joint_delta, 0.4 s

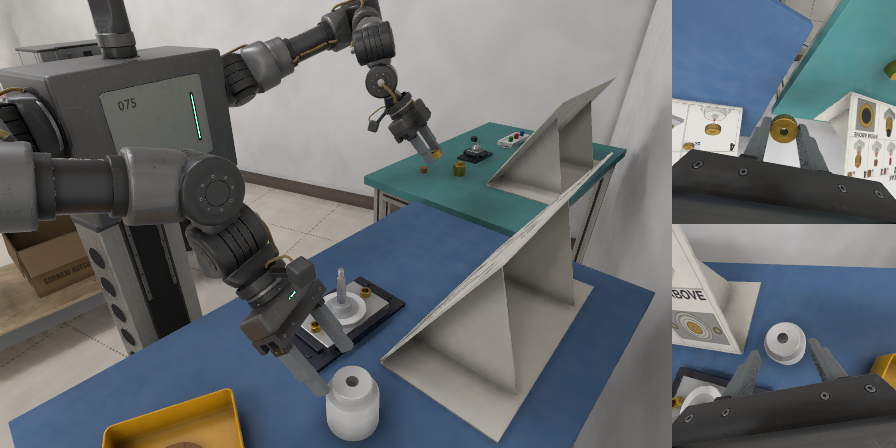R joints 103 30 -111 109 -58 -31 -24, 634 -180 92, 63 9 -77, 14 -99 0, 66. L joints 126 57 -122 126 -74 -23 151, 537 420 167, 58 19 -79, -1 97 23, 35. Torso joints 690. Base. Camera 842 -474 510, -48 72 -50, 84 54 -3

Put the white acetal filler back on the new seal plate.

R456488493441549488442538 L500499500500500500501465
